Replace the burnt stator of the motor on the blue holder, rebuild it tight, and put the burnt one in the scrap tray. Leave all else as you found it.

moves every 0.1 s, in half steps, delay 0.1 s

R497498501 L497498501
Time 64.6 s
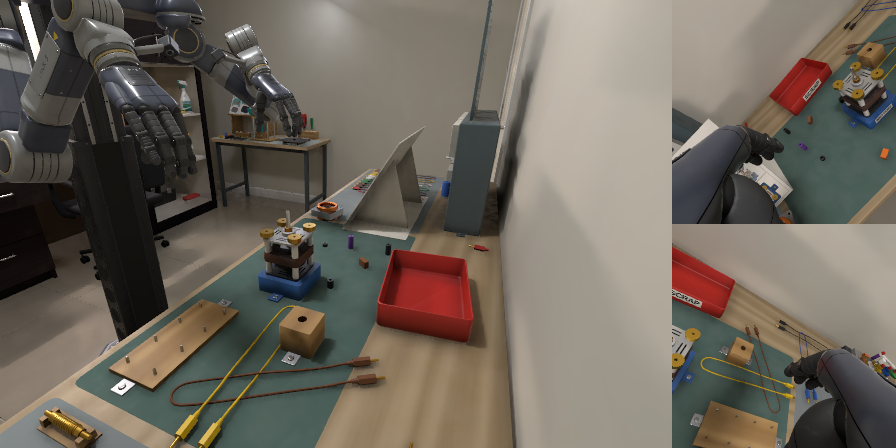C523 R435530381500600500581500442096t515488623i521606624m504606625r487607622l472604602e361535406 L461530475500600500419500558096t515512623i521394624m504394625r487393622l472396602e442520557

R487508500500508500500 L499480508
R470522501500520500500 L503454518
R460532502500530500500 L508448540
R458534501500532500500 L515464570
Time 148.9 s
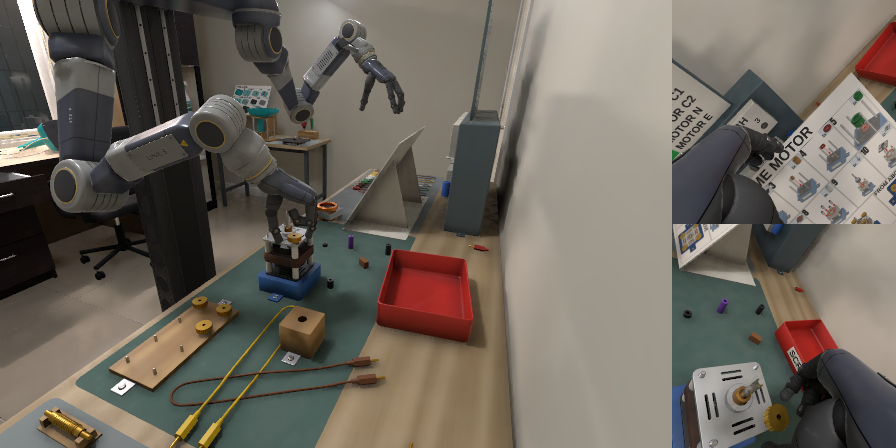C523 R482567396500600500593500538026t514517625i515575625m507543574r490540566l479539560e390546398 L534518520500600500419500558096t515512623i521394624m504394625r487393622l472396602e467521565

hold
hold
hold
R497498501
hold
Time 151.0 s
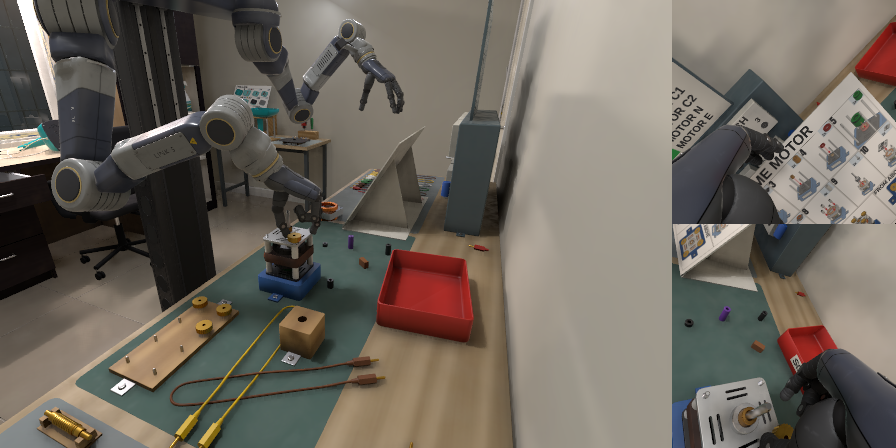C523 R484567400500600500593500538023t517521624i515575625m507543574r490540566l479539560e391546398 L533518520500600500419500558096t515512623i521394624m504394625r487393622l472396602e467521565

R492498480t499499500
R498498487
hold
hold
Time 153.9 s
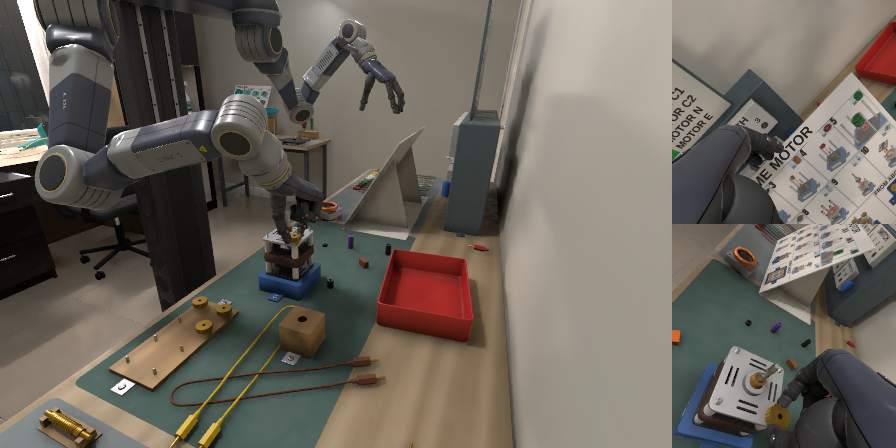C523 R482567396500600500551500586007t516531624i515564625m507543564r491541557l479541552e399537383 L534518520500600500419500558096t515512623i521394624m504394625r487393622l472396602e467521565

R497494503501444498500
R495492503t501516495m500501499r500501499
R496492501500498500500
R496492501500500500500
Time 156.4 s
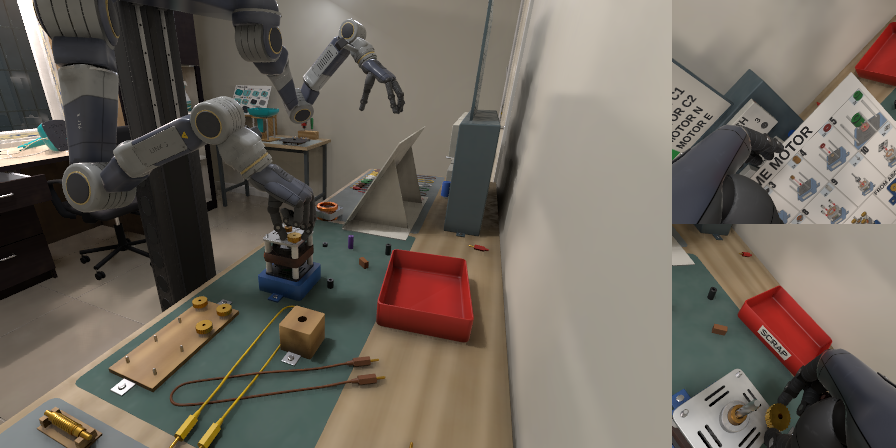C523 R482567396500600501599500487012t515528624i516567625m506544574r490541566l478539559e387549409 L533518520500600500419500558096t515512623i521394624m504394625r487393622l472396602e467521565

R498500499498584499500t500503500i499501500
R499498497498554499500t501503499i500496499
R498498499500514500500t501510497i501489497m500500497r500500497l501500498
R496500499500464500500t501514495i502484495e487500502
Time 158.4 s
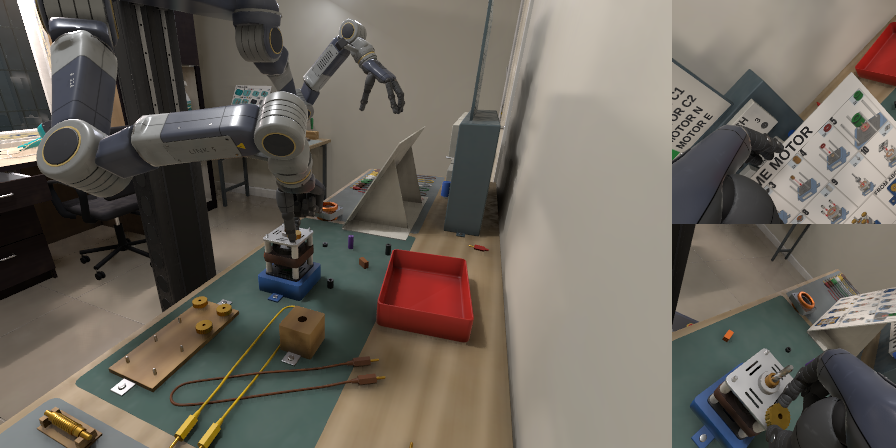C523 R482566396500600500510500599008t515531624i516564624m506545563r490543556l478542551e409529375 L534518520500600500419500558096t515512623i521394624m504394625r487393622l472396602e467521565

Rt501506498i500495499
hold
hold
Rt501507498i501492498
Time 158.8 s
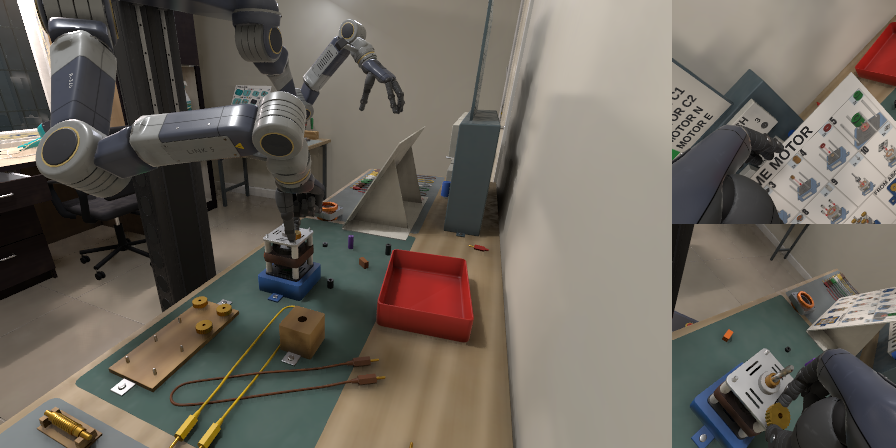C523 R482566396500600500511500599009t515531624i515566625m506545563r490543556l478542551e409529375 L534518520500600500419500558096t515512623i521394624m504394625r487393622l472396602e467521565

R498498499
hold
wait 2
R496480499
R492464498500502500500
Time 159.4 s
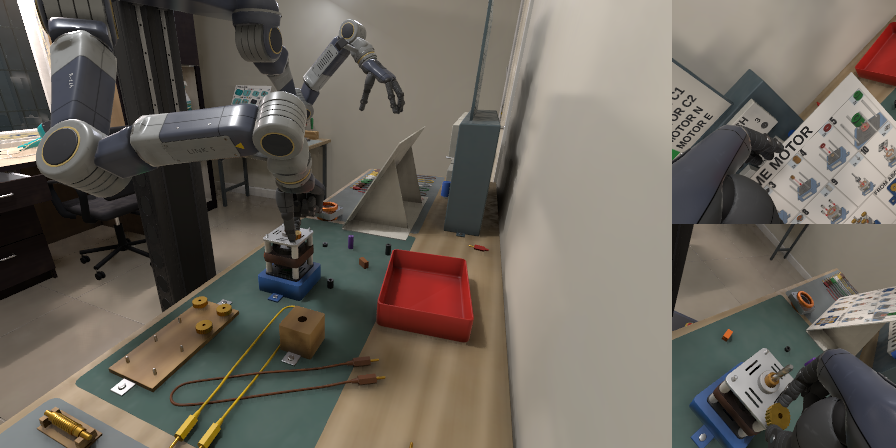C523 R482566396500600500511500599009t515531624i515565625m506545563r490543556l478542551e409529375 L534518520500600500419500558096t515512623i521394624m504394625r487393622l472396602e467521565

R469472486500514500500
R444488471500528500500
R426498463500534500500
R420502462500536500500t500509498i502491498
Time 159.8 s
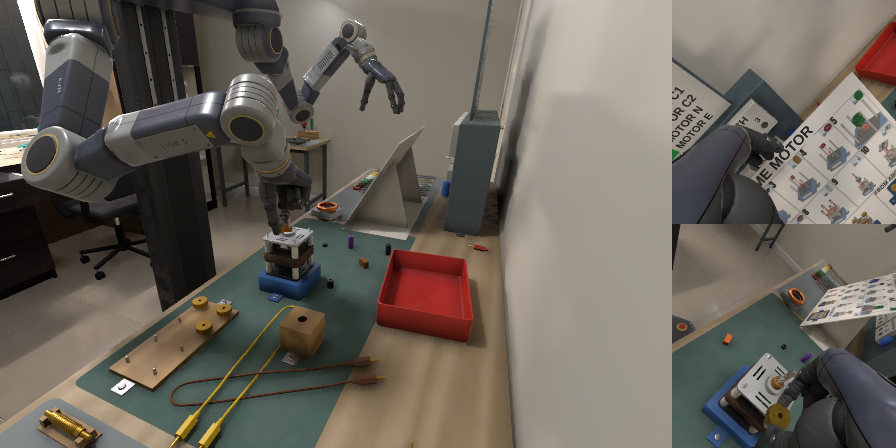C523 R474561392500600500525500597009t515531624i515565625m506545563r490543556l478542551e402531376 L534518520500600500419500558096t515512623i521394624m504394625r487393622l472396602e467521565

R428512464500536500500t500511497i502489497e425534537
R438522470500536500500t501513496i502487496
R449528475499534502500t502514496i502485496
R455532477499534502500t502516495i502484495
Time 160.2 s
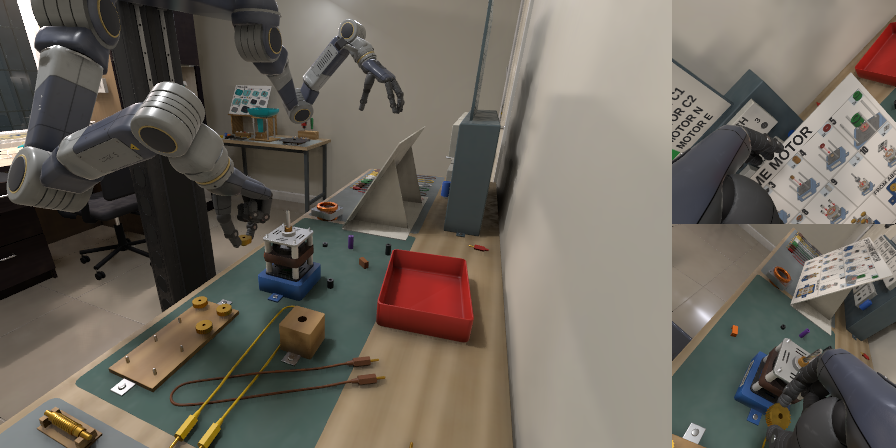C523 R460565384501600500550499587008t514531624i516565625m506545563r490543556l478542551e385540384 L533518520500600500419500558096t515512623i521394624m504394625r487393622l472396602e467521565

R451536476499534502500t502517495i502483495
R445540474500534500500
R443542473500536500500
R445544474500536500500
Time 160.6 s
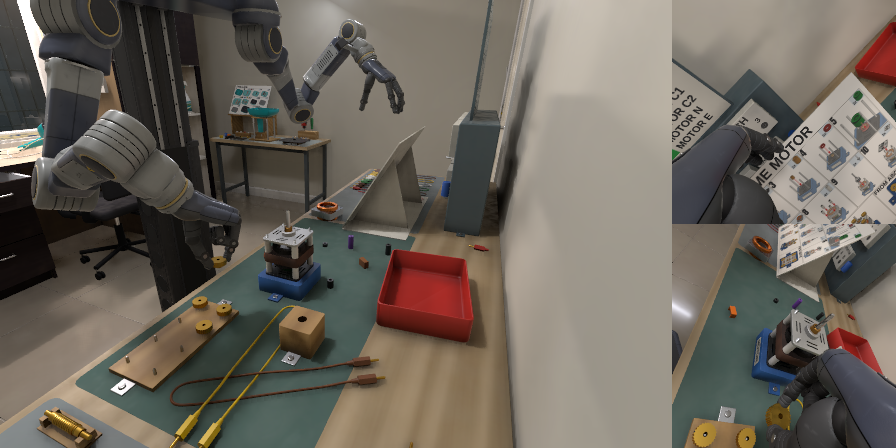C523 R449573379501600501571499570008t514532624i515565625m506545563r490543556l478542551e378546400 L533518520500600500419500558096t515512623i521394624m504394625r487393622l472396602e467521565

R445544474499534502500
R445542474499534502500
R451536476499530502500
R460530481499526502500
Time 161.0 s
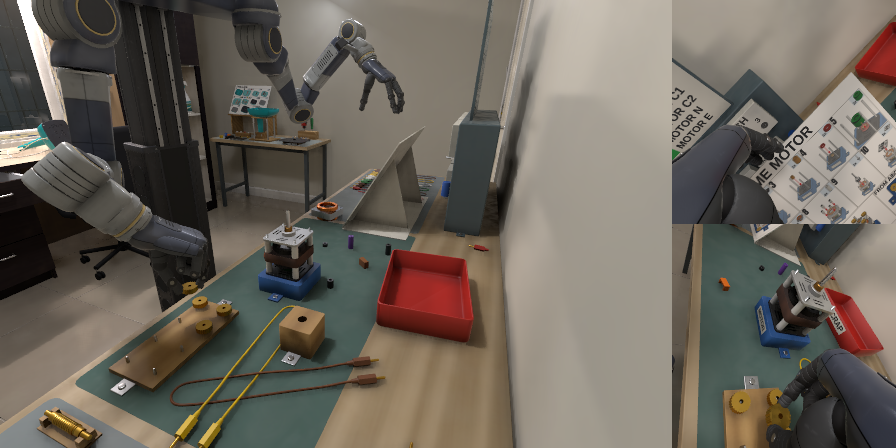C523 R438582373501600501587499549008t514532624i515565625m506545563r490543556l478542551e379550418 L533518520500600500419500558096t515512623i521394624m504394625r487393622l472396602e467521565

R476518488
R491506495500504500500t502514496i503486496
Rt502512496i502487496
R497498501t501506498i501493498l500500499
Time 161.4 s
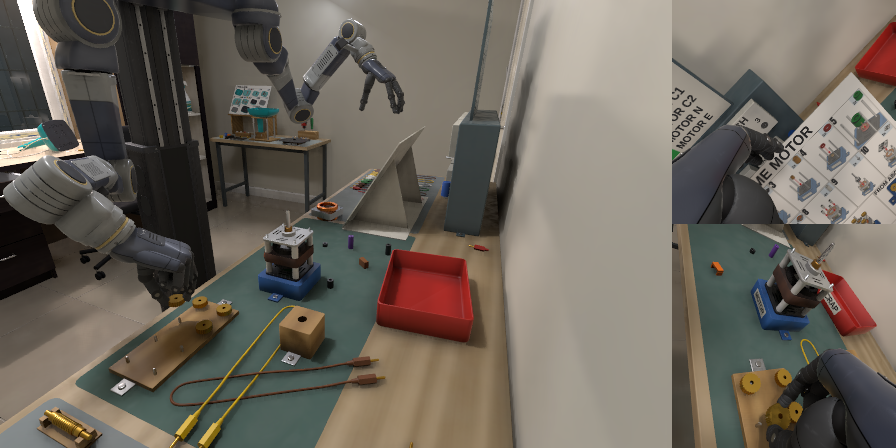C523 R434586370500600500591499541008t514532624i516565625m506545563r490543556l478542551e382550423 L534518520500600500419500558096t515512623i521394624m504394625r487393622l472396602e467521565

R497502501
R496518501
R496534501t502508498
R497534501
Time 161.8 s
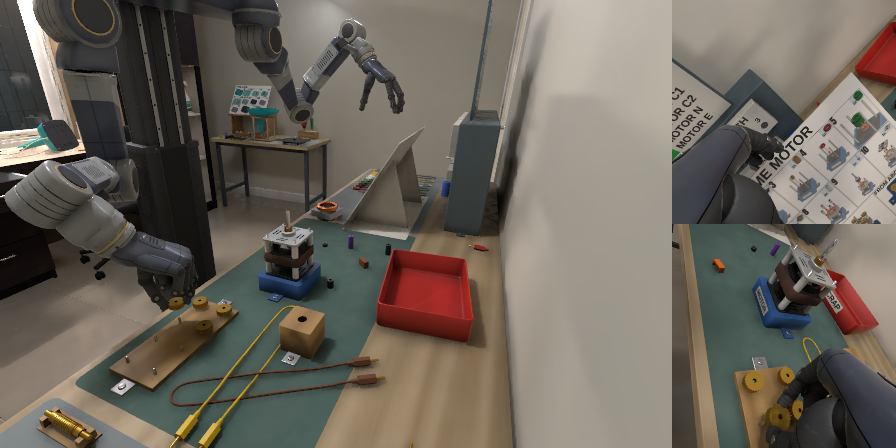C523 R433589371500600500591500541009t514531624i515565625m506545563r490543556l478542550e382551424 L533518520500600500419500558096t515512623i521394624m504394625r487393622l472396602e467521565

R498526499
R498520499t501508498l500500501
R498516499
R497510501
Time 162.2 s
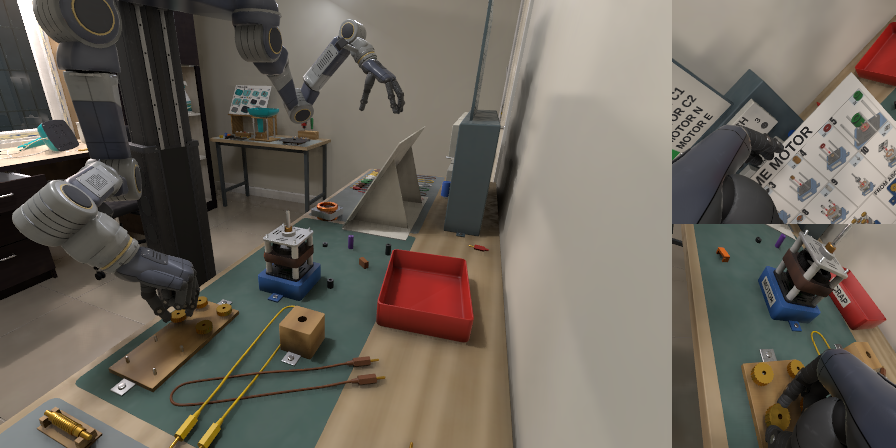C523 R434594371500600501591500541009t515531624i515565625m506545563r490543556l478542551e383551425 L534518520500600500419500558096t515512623i521394624m504394625r487393622l472396602e467521565

Rl501500500
hold
hold
Rt500504499i500497499
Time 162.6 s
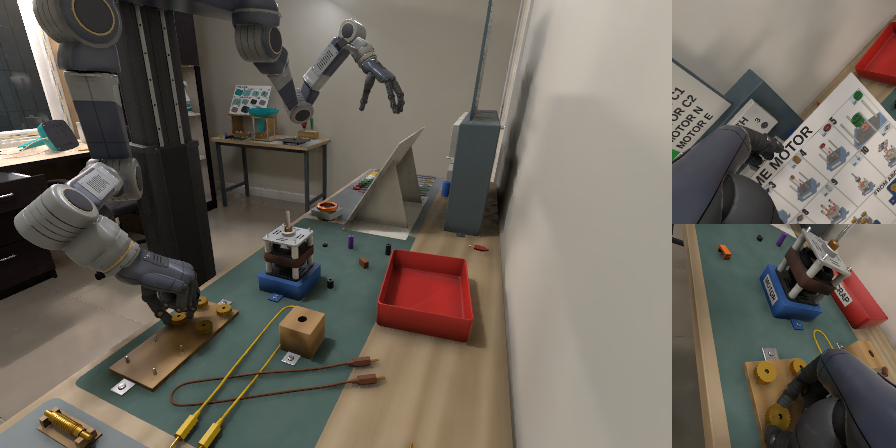C523 R433595371500600500591500541009t515531624i515565625m506545563r490543556l478542551e384551426 L533518520500600500419500558096t515512623i521394624m504394625r487393622l472396602e467521565

Rt500499500i500499500l499500500
Rt500498500i500501500
R498494499t500497500i500503500
R498472499t500497500i500504500
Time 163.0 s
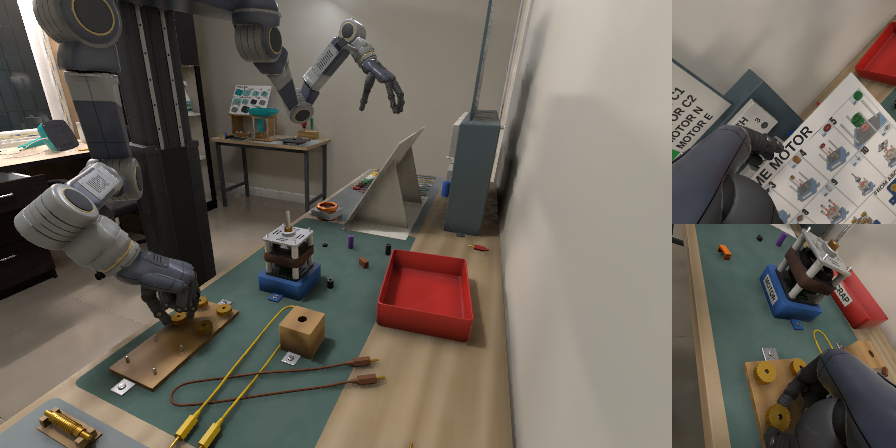C523 R433595371500600500591500541012t515529624i515566625m506545563r490543556l477542551e384551426 L533518520500600500419500558096t515512623i521394624m504394625r487393622l472396602e467521565

R498448499t500492500i500508500m500499503r500499502l501499502
R503434503500502500500t500484500i500515500m500499507r500497503
R511430510502506501500t500477500i500522500m500498507r500498506l501498505
R524436523506516500500t500474500i500525500m500500506r500499504l501499503
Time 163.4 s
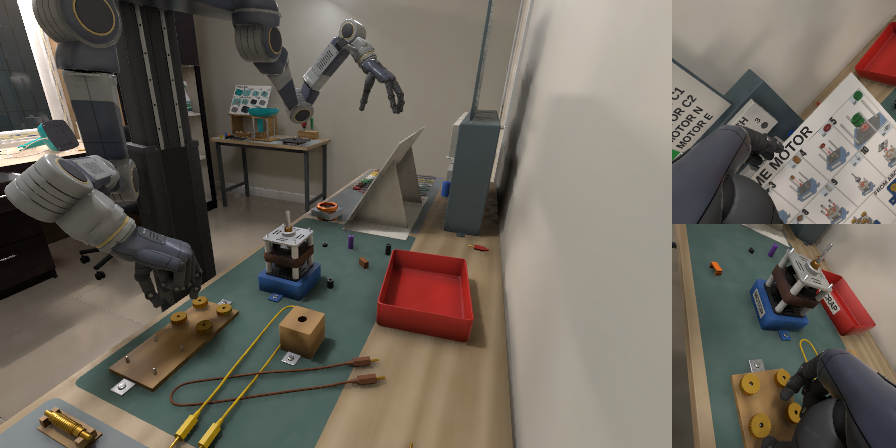C523 R434584371500600500592500540030t515517624i515579625m506544567r490541558l478541553e383551424 L533518520500600500419500558096t515512623i521394624m504394625r487393622l472396602e467521565

R538442531509526499500t500481500m500500505
R547442536511530499500r500500502l501500502
R548440539511530499500
R547440538511530499500m500500501r500500502
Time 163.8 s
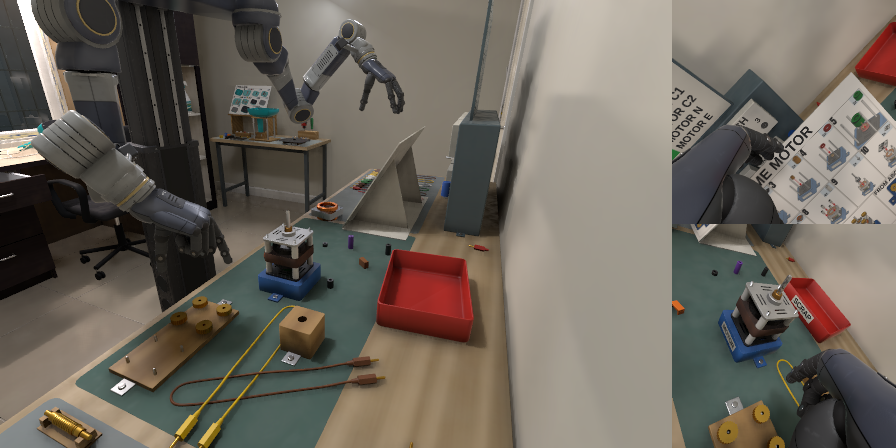C523 R443570378501600507598498522063t515494624i515600625m506543573r490540563l479540556e383551425 L534518520500600500419500558096t515512623i521394624m504394625r487393622l472396602e467521565

R547442538511530499500r500500502l500500502
R542448533511532499500r500500502
R538454531511532499500r500500502l500500502
R543462535509528499500e488498473
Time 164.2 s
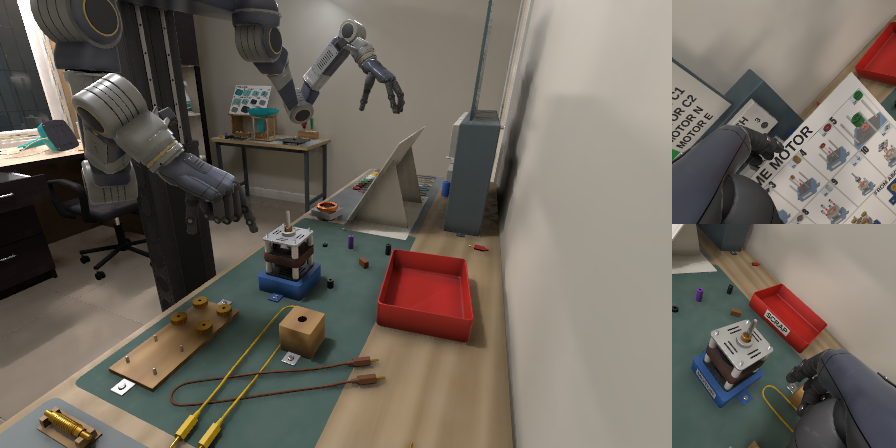C523 R453558386503599514600497499064t515493624i515600625m506543574r490540565l479539559e382550423 L534518520500600500419500558096t515512623i521394624m504394625r487393622l472396602e467521565

R554470543509526499500e489496463
R561484547509526499500
R565494553509528499500
R565500553511530499500
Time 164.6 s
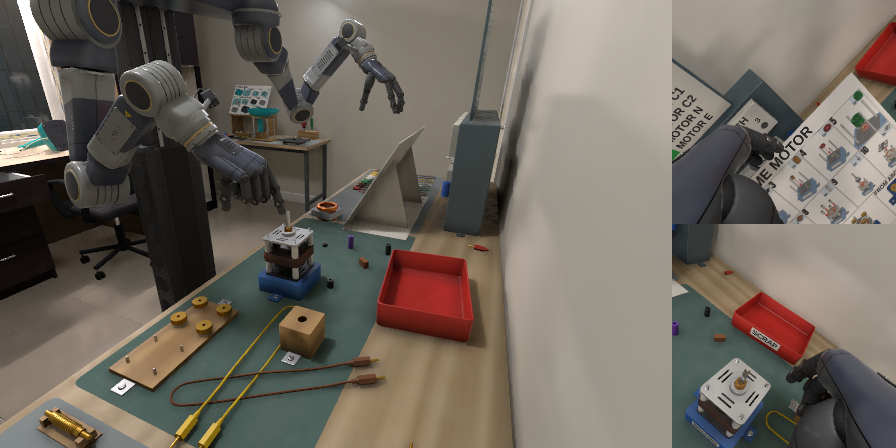C523 R466553396506598519598498479064t515493624i515600625m506543574r490540566l479539559e381550416 L534518520500600500419500558096t515512623i521394624m504394625r487393622l472396602e467521565

R561506551511528499500
R541528534507520498500
R520548517503512499500
R504556506
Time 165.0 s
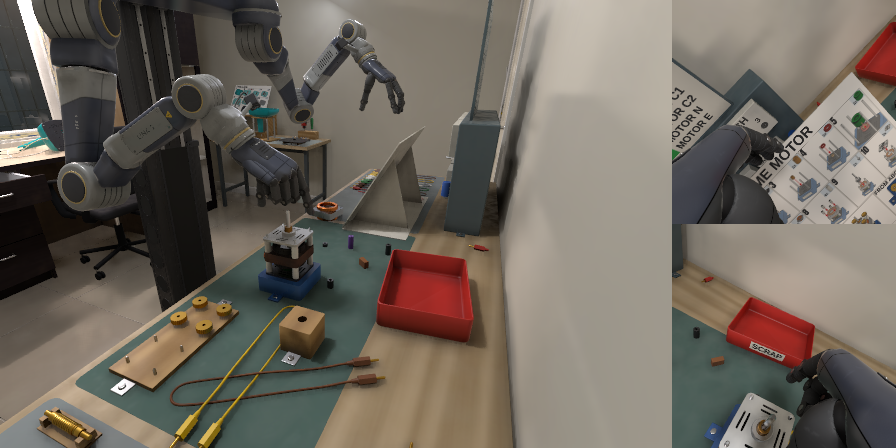C523 R478559406510597523592500461064t515493624i515600625m506543574r490540566l479539559e382550415 L534518520500600500419500558096t515512623i521394624m504394625r487393622l472396602e467521565

R497556501
R498552499501500498500
R498544499
R496526499
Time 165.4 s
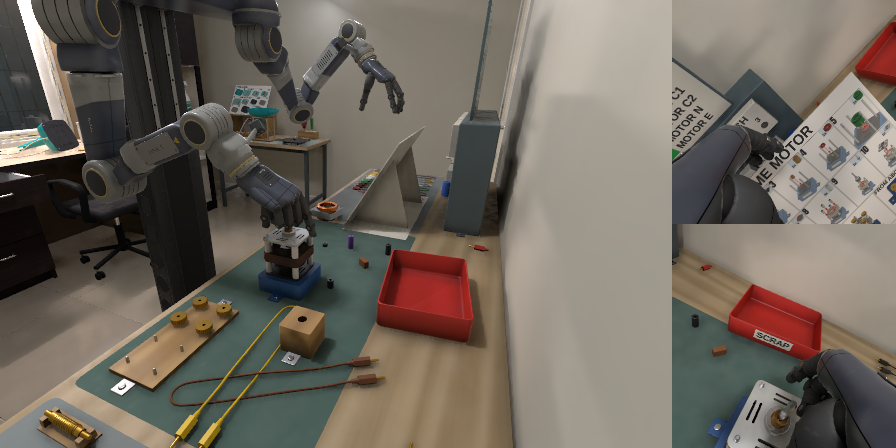C523 R478569406510597524592500461064t515493624i515600625m506543574r490540566l479539559e382550428 L533518520500600500419500558096t515512623i521394624m504394625r487393622l472396602e467521565

hold
hold
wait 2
R497500501t500505500i500495500
hold
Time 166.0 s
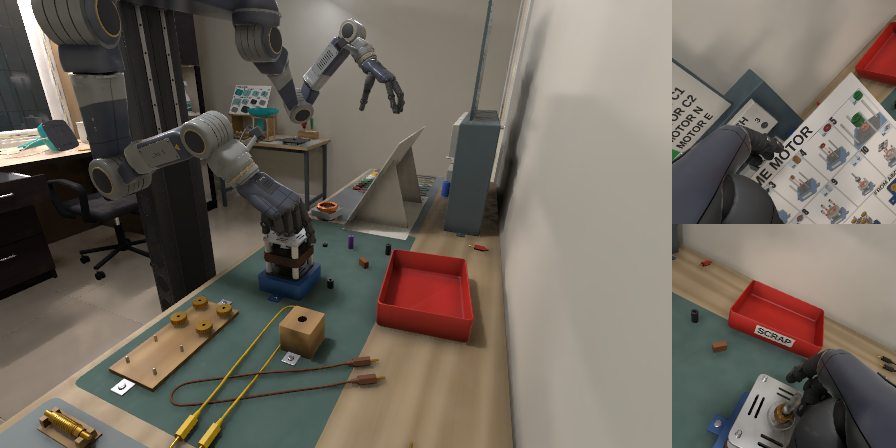C523 R478572406510597523592500461064t515493624i515600625m506543574r490540566l479539559e382550433 L533518520500600500419500558096t515512623i521394624m504394625r487393622l472396602e467521565

Rt500505500i500495500
R498500499t500505500i500496500
Rt500505500i500495500
Rt500505500i500495500
Rt500501500i500499500
Rt500509501i500492501m500500499r500500499l500500499
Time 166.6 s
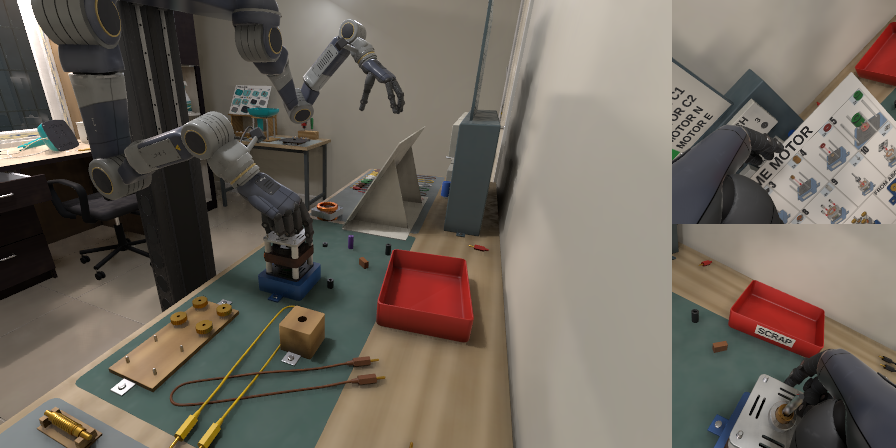C523 R478572406510597523592500461051t515501624i515592625m506543574r490540566l479539559e382550433 L534518520500600500419500558096t515512623i521394624m504394625r487393622l472396602e467521565

Rt501517501i501484501m500500497r500500497l500500497
Rt501522500i501479500l501500497
Rm500500497r500500497
R496498499m500500497r500500497l501501498
R496490499m500500497l500500498
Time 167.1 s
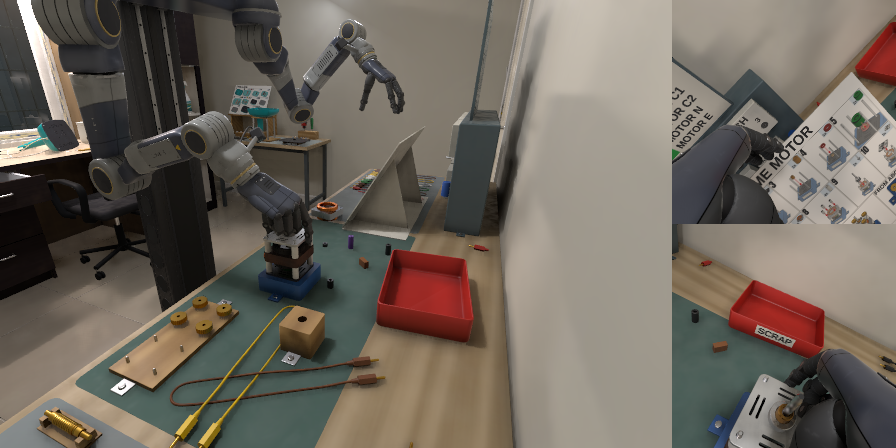C523 R478572406510597523592500461049t515503625i515590626m506543570r490540562l479540556e382550433 L534518520500600500419500558096t515512623i521394624m504394625r487393622l472396602e467521565

R498478499m500500497r500500497l500500498
R498466499m500500497l500500498
R496458499m500500497r500501497l500501498
R496450499e498500415
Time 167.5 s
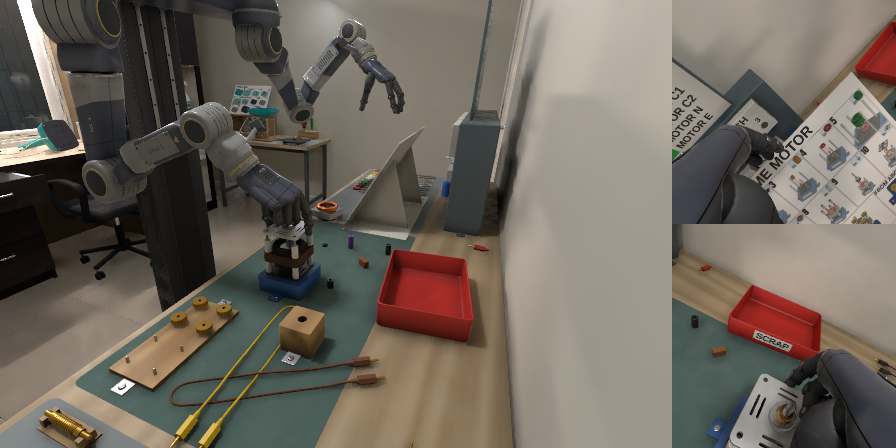C523 R478567406510597523592500461049t515503625i515590626m507544566r490540559l479540554e382550428 L534518520500600500419500558096t515512623i521394624m504394625r487393622l472396602e467521565

R497446501m500501497r500501498l500501498e501494399
R496444499
R498448493
R505468464m500501499r499501499l500501499
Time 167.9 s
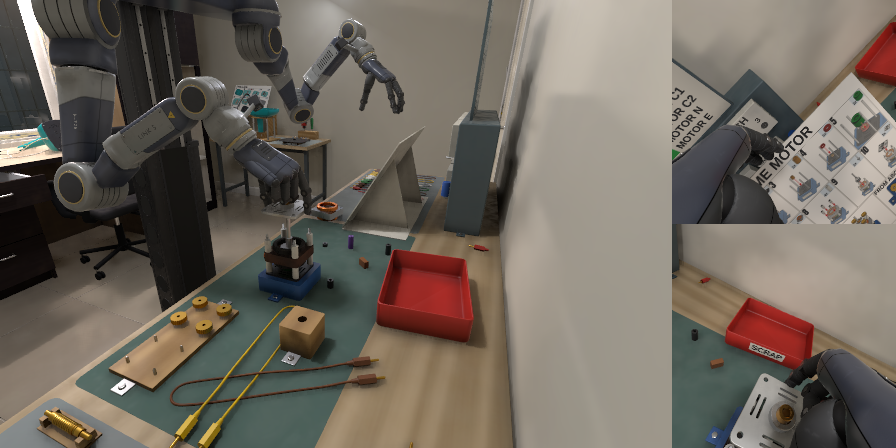C523 R478555406510597523592500461049t515503625i515590626m507544563r490541557l478541551e383549409 L534518520500600500419500558096t515512623i521394624m504394625r487393622l472396602e467521565

R513490433
R516500411
R518502405
R517514407
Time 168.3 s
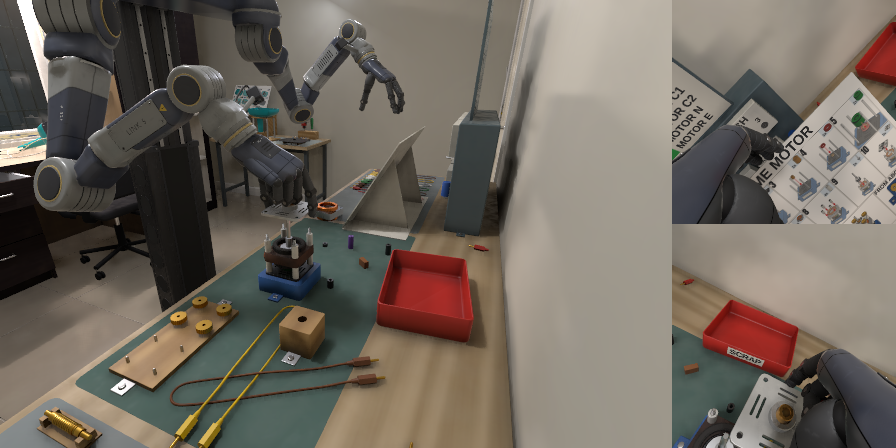C523 R482553391510597524592500461050t515503625i515590626m506545562r490542556l478542551e385545395 L534518520500600500419500558096t515512623i521394624m504394625r487393622l472396602e467521565

R517532415e498482466
R513554427
R510570438
R510578442
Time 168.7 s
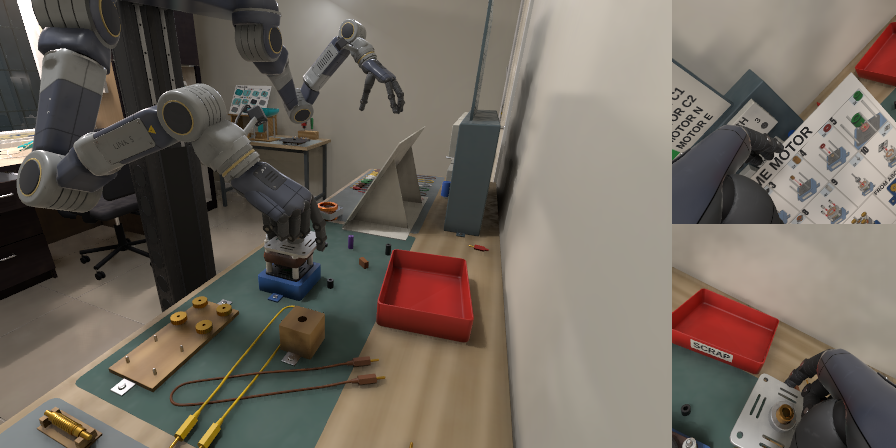C523 R486564372510597524592500461050t515503625i515590626m506545562r490542556l478542551e386542388 L533518520500600500419500558096t515512623i521394624m504394625r487393622l472396602e467521565

R510576444
R507564454
R505548466
R502526482
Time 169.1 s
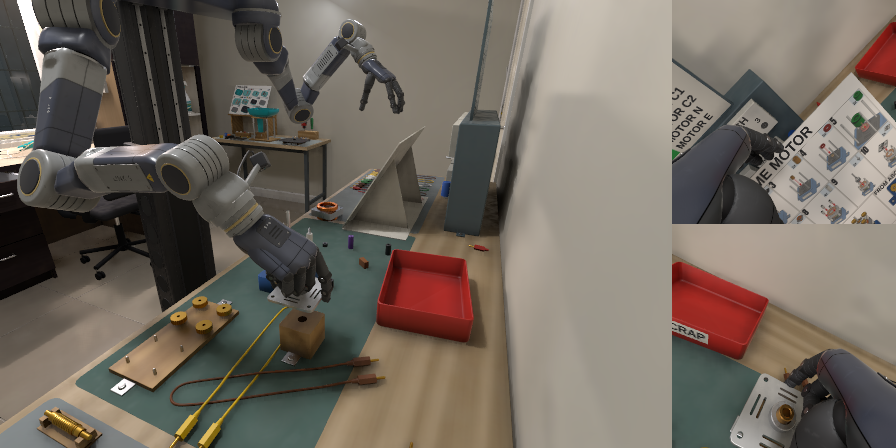C523 R488577362510597524592500461050t515503625i515590626m506545562r490542556l478542551e387541387 L534518520500600500419500558096t515512623i521394624m504394625r487393622l472396602e467521565

hold
hold
R497498501
hold
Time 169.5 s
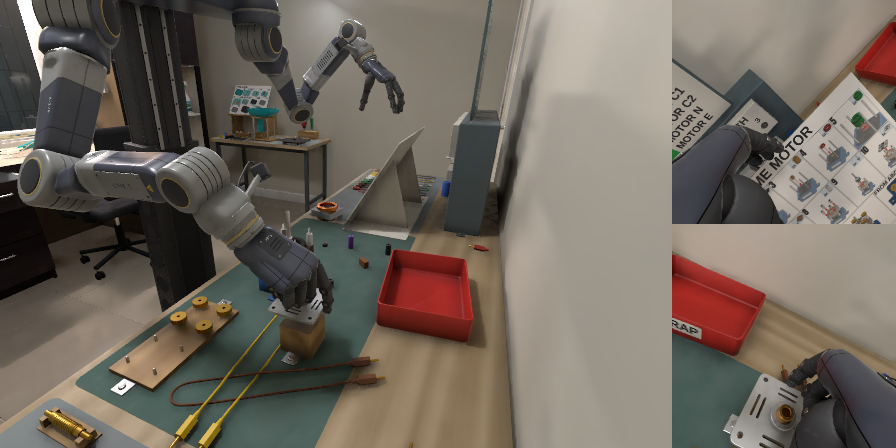C523 R489579361510597524592500461050t515503625i515590626m506545562r490542556l478542551e387541387 L533518520500600500419500558096t515512623i521394624m504394625r487393622l472396602e467521565

hold
R498520499
R497538501
R497536501
R497524501
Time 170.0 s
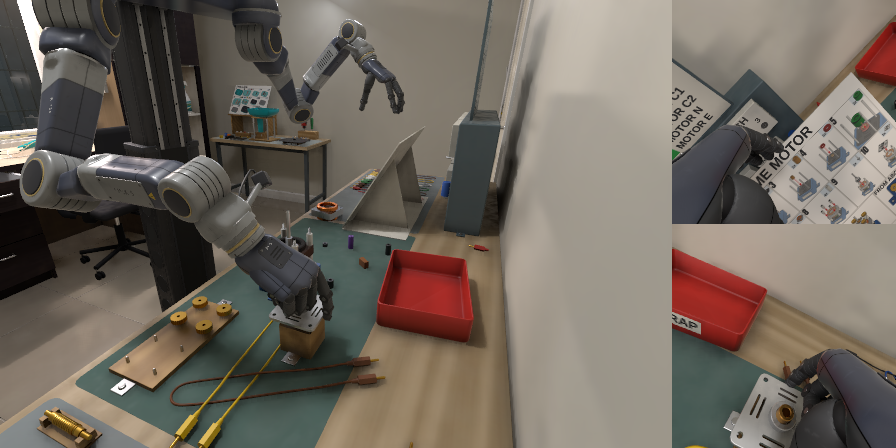C523 R489584361510597524592500461050t515503625i515590626m506545562r490542556l478542551e387541388 L534518520500600500419500558096t515512623i521394624m504394625r487393622l472396602e467521565

R498512499
hold
hold
Rt500516500i501485500r500501500
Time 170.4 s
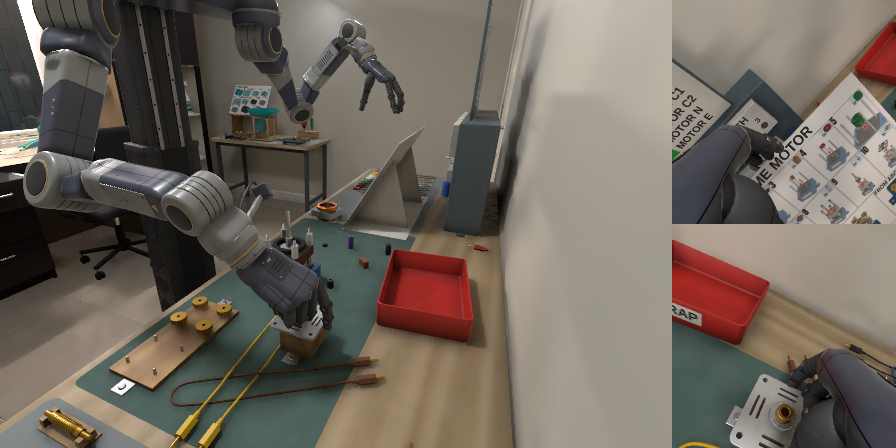C523 R489587361510597524592500461050t514503625i515591626m506545562r490542556l478542551e388542389 L534518520500600500419500558096t515512623i521394624m504394625r487393622l472396602e467521565

Rt500505500i500495500
Rt500499500i500501500r500499500
R497496501t500498500i500502500r500499500
R497478501t500497500i500503500e497494489
R497458501t500497500i500503500
R496452499m500500501r500500501l500500501
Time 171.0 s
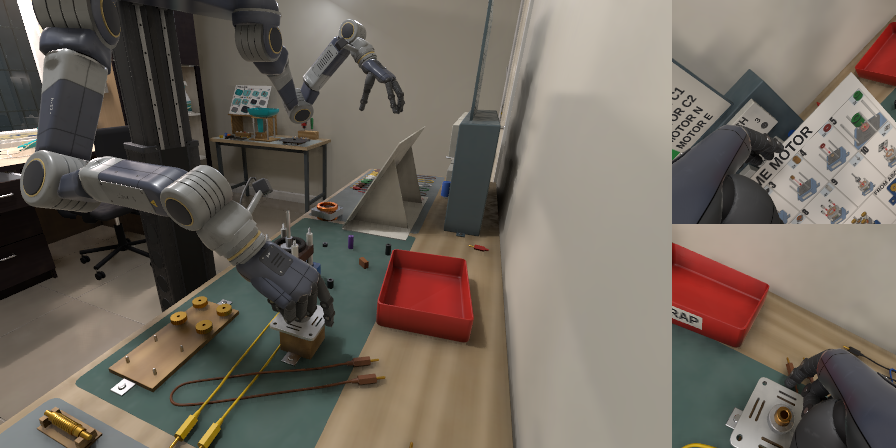C523 R489584361510597523592500461055t514500625i515594626m507545562r490541556l478542551e387542388 L534518520500600500419500558096t515512623i521394624m504394625r487393622l472396602e467521565

R498460499t500498500i500502500m500499505r500499502l500498504
R498476499t500498500i500502500m500498507r500499506l500499503
Rt501498500m500498508r500499504l500499504
Rm500500506r500500503
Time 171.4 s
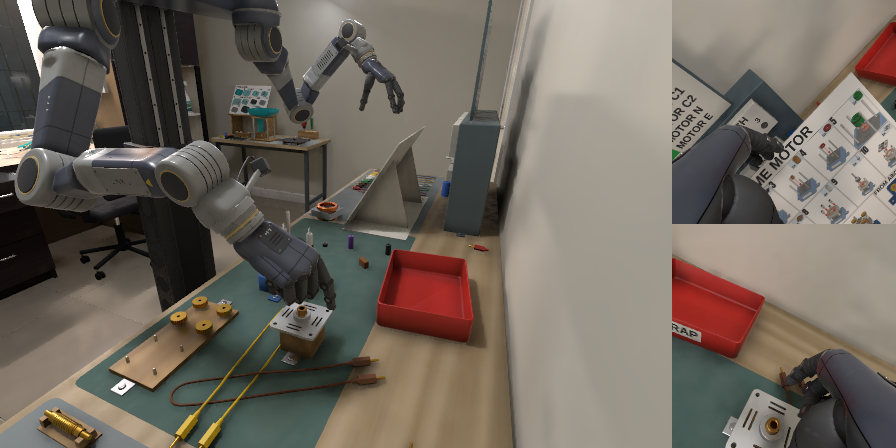C523 R489577361510597523592500461059t514496625i515597625m506543570r490540561l478541554e387540386 L534518520500600500419500558096t515512623i521394624m504394625r487393622l472396602e467521565

Rm500500504r500500502l501498504
R497496503t500504500i500496500m500500503r500500505l501499504
R493480521493496502500t500511500i500488500r500500504l501499503
R488464542486490504500t500511500
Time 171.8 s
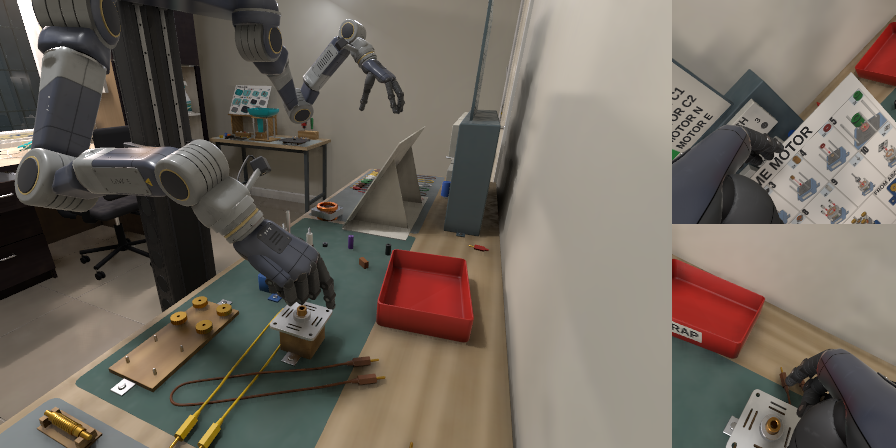C523 R488577361510597523592500461055t515498625i515594626m506543574r490540565l478539559e387540386 L534518520500600500419500558096t515512623i521394624m504394625r487393622l472396602e467521565

R485450558480486504500t500510500i500489500
R483444566477486505500t500511500i501489500
R483444566477484505500t500510500i501489500e497502501
R484450564477484505500t500510500i500488500
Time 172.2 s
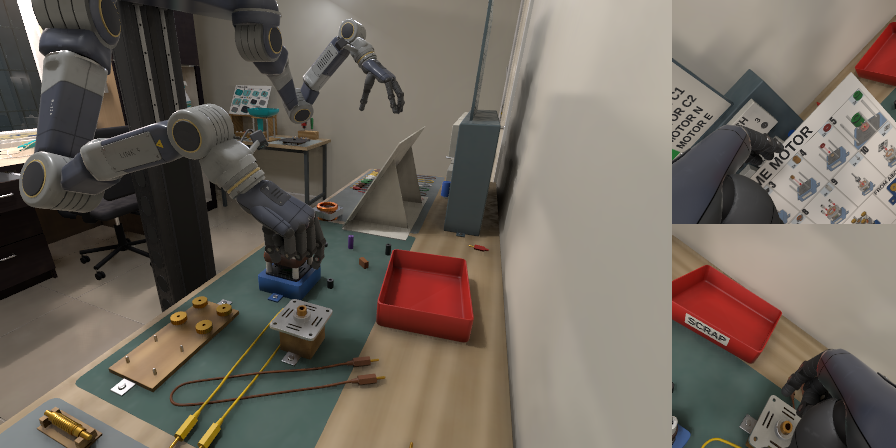C523 R485566374505600508596497471033t515513625i515579626m506543575r490540566l479539560e386542389 L533518520500600500419500558096t515512623i521394624m504394625r487393622l472396602e467521565

R482454568477486505500t500509500i500488500
R482458576481486506500t500509500i500494500
R480464582482486505500t500500499
R477474583480486504500t500505498i500492498m500500499r500500499l500500499
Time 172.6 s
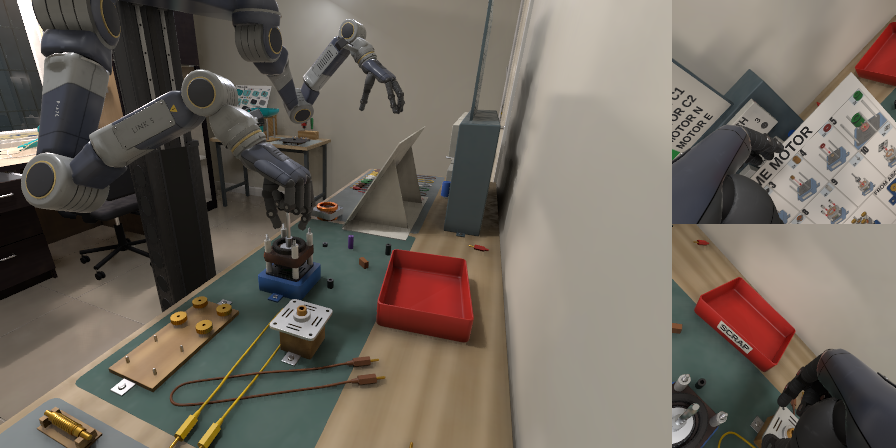C523 R482556388502600492598497482017t515524625i515567626m507543575r490540566l479539560e386543390 L534518520500600500419500558096t515512623i521394624m504394625r487393622l472396602e467521565

R477486585477486505500t500503500i500498500r500500501l501500500e513502504
R477496583477484507500r500500501
R477502583477484507500t500502501m500500501
R478508581479486506500t500504499i500495499m499500500r500500499
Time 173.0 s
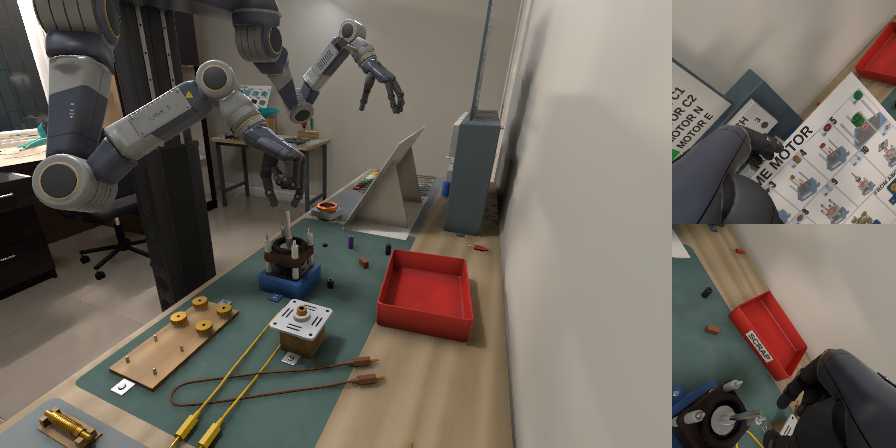C523 R477553406500597475600498494013t515526624i515565626m507543574r490540566l479539560e389544392 L533518520500600500419500558096t515512623i521394624m504394625r487393622l472396602e467521565

R483522560484490503500t500502500i499500500r500500499
R490538532
R494544511497498501500i500503500e474504508
R496544501e475500498
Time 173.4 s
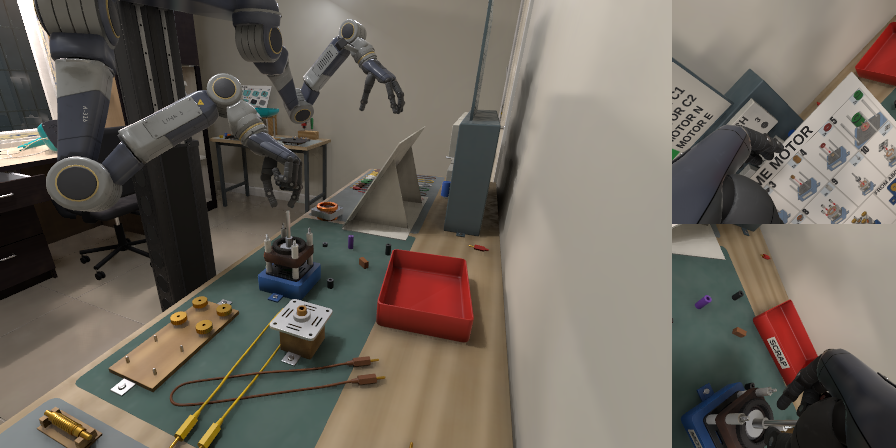C523 R474559417500594466600500500010t515528624i515564625m506543574r490540566l479539560e390545395 L534518520500600500419500558096t515512623i521394624m504394625r487393622l472396602e467521565

R496544499i500501500
R498544499
R498542499
R496538499
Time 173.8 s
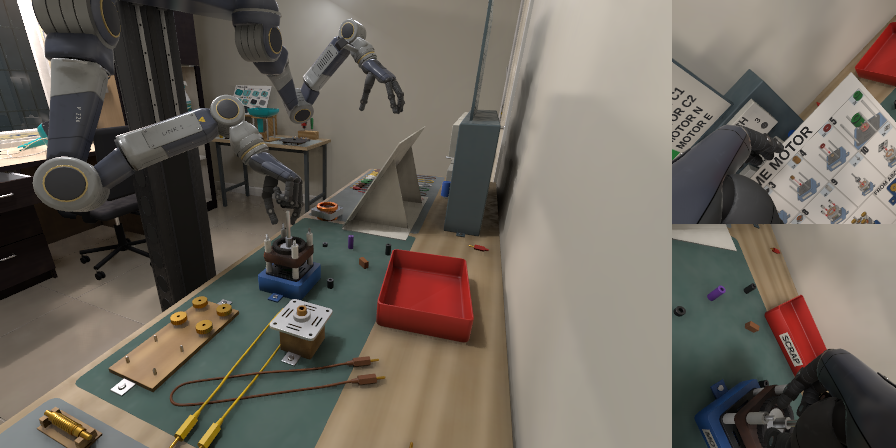C523 R474569417499594465600501500011t515528624i515565625m506543574r490540566l479539560e386545395 L534518520500600500419500558096t515512623i521394624m504394625r487393622l472396602e467521565

R496522499
hold
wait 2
Rt500505500i500495500
hold
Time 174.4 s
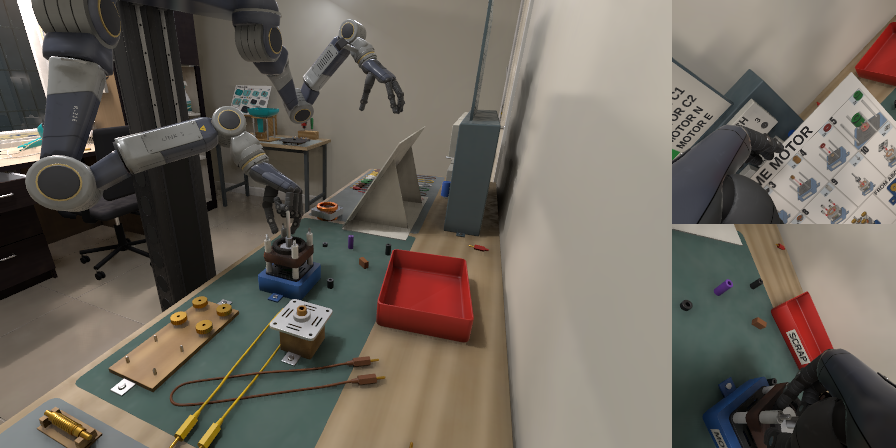C523 R474573417500594466600500500011t515528624i515565625m506543574r490540566l479539560e384544393 L534518520500600500419500558096t515512623i521394624m504394625r487393622l472396602e467521565

Rt500505500i500495500
Rt500505500i501495500m500500501
Rt500505500i501495500
Rt499503500i500496500
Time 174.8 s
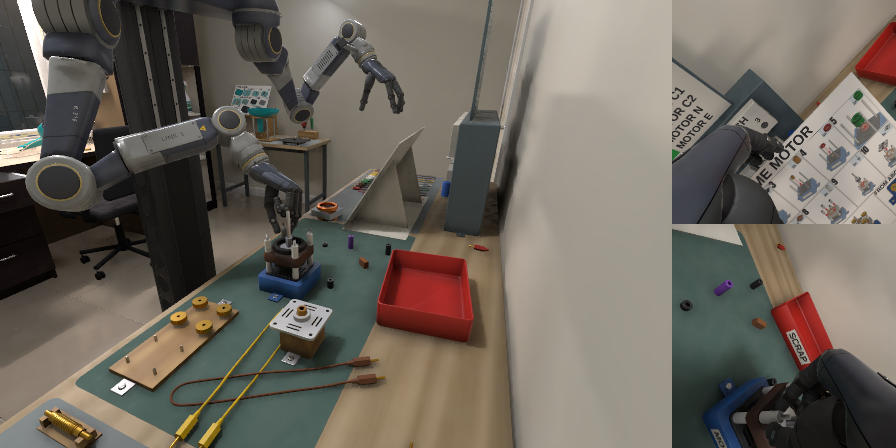C523 R474573417500594466600500500002t515535625i516559626m506543574r490540566l479539560e384544393 L534518520500600500419500558096t515512623i521394624m504394625r487393622l472396602e467521565

Rt500504498i500495498m500500499
Rt501508497i501491497m501500497r500500498l500500498
Rt502512496i502489496r500500497l500500497
R498496499m500500497r500500497
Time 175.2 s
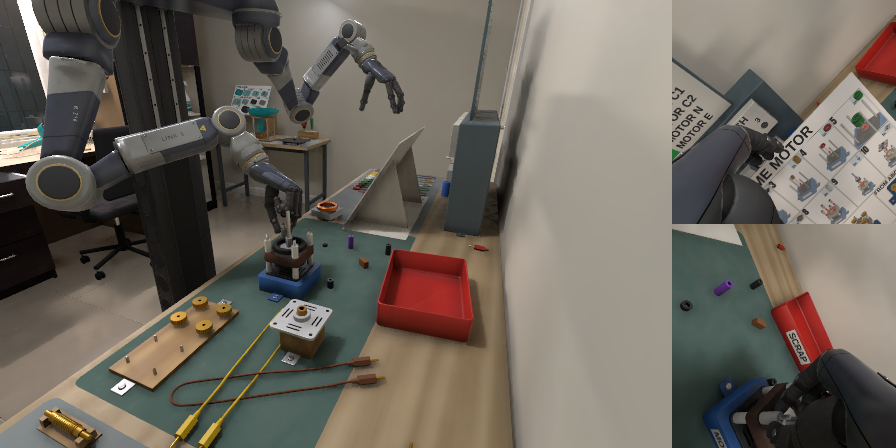C523 R474573417500594466600500500000t515535624i516558626m506543573r490540565l479539559e384544393 L534518520500600500419500558096t515512623i521394624m504394625r487393622l472396602e467521565

R498474499t501512496i502489496m500500497r500500497l501500497
R497450501m500500497r500500497
R497434501m500500497r500500497l501501498
R497428501m500500497r500500497l500500498
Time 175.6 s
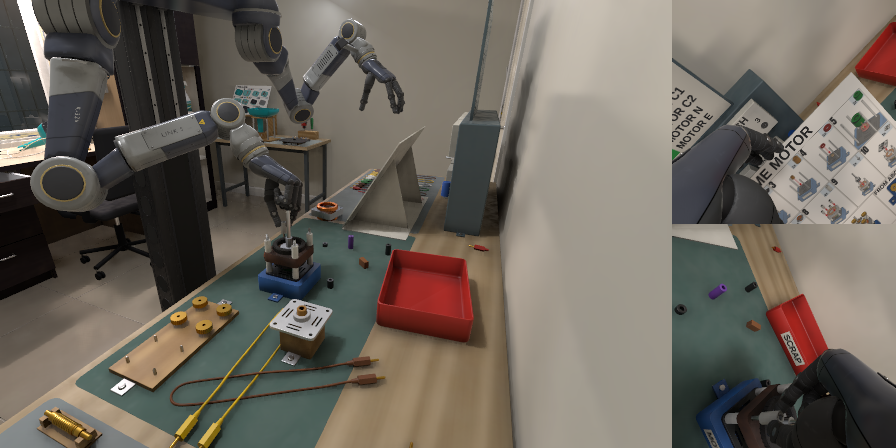C523 R474568417500594466600500500000t515536624i516557626m506543570r490540561l479539555e385545395 L534518520500600500419500558096t515512623i521394624m504394625r487393622l472396602e467521565

R496428499
R494434492m500500497r500501497l500500498
R480456464500504500500
R463482433500508500500i502488496m500500497l500501499e451504501
